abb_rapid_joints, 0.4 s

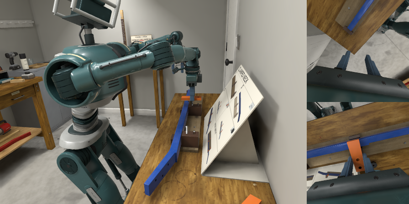R joints 102 -16 -104 60 -71 81 77, 442 157 985, 0 0 -100, 7 100 0, 29. L joints 80 90 -64 109 -85 104 133, 353 458 1048, 1 -1 -100, -92 -39 0, 46. Torso joints 400. Base. Camera 445 -836 1338, -19 92 -35, 98 17 -7
T_ROB_R: MoveAbsJ [102.4,-16.4,-104.4,59.7,-70.5,80.7,77.0], vmax, fine, tool0;
T_ROB_R: g_MoveTo 28.8;
T_ROB_L: MoveAbsJ [79.5,89.7,-64.5,108.8,-84.7,103.7,132.9], vmax, fine, tool0;
T_ROB_L: g_MoveTo 45.6;
Set_torso [400.4];
Set_base [0.0,0.0,0.0];

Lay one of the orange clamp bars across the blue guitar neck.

T_ROB_R: MoveAbsJ [101.4,-16.4,-105.2,59.9,-71.1,79.8,77.2], vmax, fine, tool0;
T_ROB_R: g_MoveTo 0.9;
Set_base [-0.2,-0.2,0.0];
